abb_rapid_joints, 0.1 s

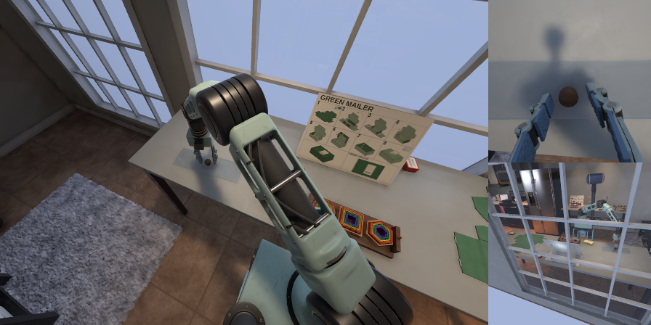R joints -61 58 -5 72 6 51 33, 355 519 43, -1 0 -100, 36 -93 0, 54. Torso joints 385. Base. Camera -14 165 710, 52 24 -82, 41 -91 0
MoveAbsJ [-60.6,58.2,-4.9,71.8,5.9,50.6,33.3], vmax, fine, tool0;
g_MoveTo 53.8;
Set_torso [385.0];
Set_base [0.0,0.0,0.0];

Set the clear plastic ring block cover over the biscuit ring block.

MoveAbsJ [-60.6,59.0,-4.8,71.6,5.9,49.9,33.3], vmax, fine, tool0;
Set_base [0.0,0.1,0.0];
